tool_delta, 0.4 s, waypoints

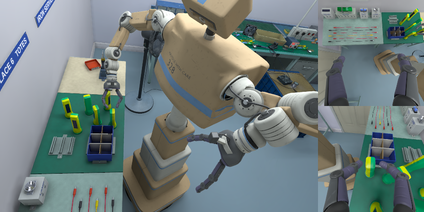R -122 893 755, 13 64 -76, -99 0 -16, 40, tips 0 -29 146, 0 28 147. L 195 510 253, -50 87 2, -9 -7 99, 126, tips 0 75 146, 0 -74 147. Base. Camera 1076, 13 74 66, 99 -17 0

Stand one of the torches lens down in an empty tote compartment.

R490499517500500501499t500500500i500500500 L500500500500500500500 B500500500
